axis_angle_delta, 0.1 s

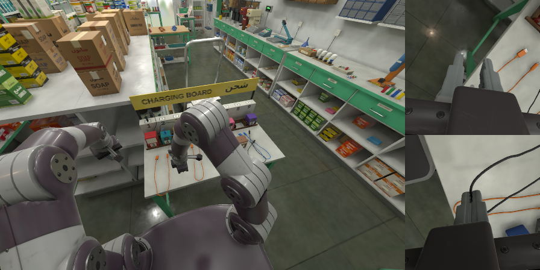R 385 -20 110, 16 0 -99, 99 1 16, 2. L 479 277 233, 28 15 -95, 45 -89 0, 26. Base. Camera 17 -21 774, 64 -19 -74, -29 -96 0

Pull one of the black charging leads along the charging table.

right position: -3.5 0.0 -3.9; rotation: -0.01 1.00 0.00 5.3; gripper: 0.0
left position: 0.0 0.0 0.0; rotation: 1.00 0.04 -0.05 0.1
base: 0.0 0.0 0.0
